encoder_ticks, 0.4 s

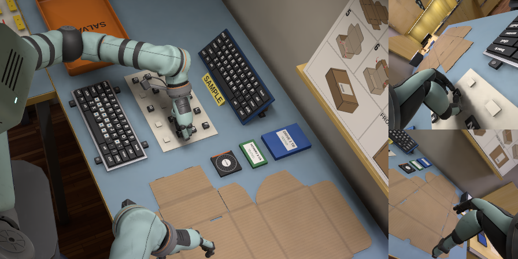R joints 71 96 -38 139 -131 92 -140, 445 -260 202, 0 0 -100, 100 0 0, 81, tips 13 -10 103, 18 89 104, 3 90 105. L joints 56 48 -33 88 112 -87 -20, 560 163 13, 1 0 -100, -18 98 0, 5, tips 14 -25 90, 15 -51 91, 5 -36 58. Torso joints 160. Base. Camera 238 -795 1393, 21 56 -80, 96 -26 7
2852,3145,1621,3625,553,3095,451,81,13,-10,103,18,89,104,3,90,105,2685,2589,1670,3044,3318,1060,1823,5,14,-25,90,15,-51,91,5,-36,58,160,0,0,2048

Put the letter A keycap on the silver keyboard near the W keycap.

2852,3145,1622,3626,553,3096,452,81,13,-10,103,18,89,104,3,90,105,2608,2706,1717,3191,3374,1063,1856,2,15,-27,89,15,-48,90,6,-36,58,160,0,0,2048
